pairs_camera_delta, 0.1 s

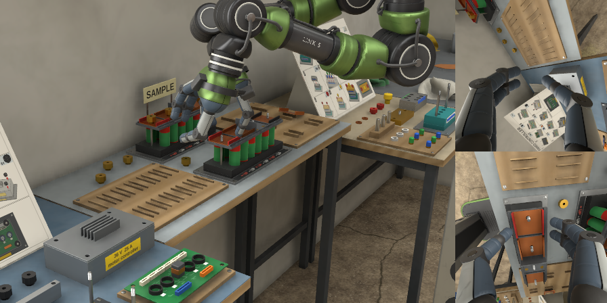R -7 -60 1501, -10 91 40, -83 -30 47, 61, tips 0 -40 145, 12 38 147, -12 38 147. L -81 -49 1219, -52 56 65, 20 82 -54, 34, tips 0 26 146, 12 -25 147, -12 -25 147. Base. Camera 1463, 2 -93 -37

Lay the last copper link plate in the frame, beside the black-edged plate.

R: position x=+2 y=-30 z=+6 rotation rx=+4.5 ry=-9.6 rz=+8.1 grip=+2 thumb thumb_x=+0 thumb_y=-1 thumb_z=+0 index index_x=+0 index_y=+1 index_z=+0 middle middle_x=+0 middle_y=+1 middle_z=+0 | L: position x=+1 y=+0 z=+0 rotation rx=-0.1 ry=+0.0 rz=+0.1 grip=-1 index index_x=+0 index_y=+0 index_z=+0 middle middle_x=+0 middle_y=+0 middle_z=+0 | base forward=+0 left=+0 turn_left=+0.0
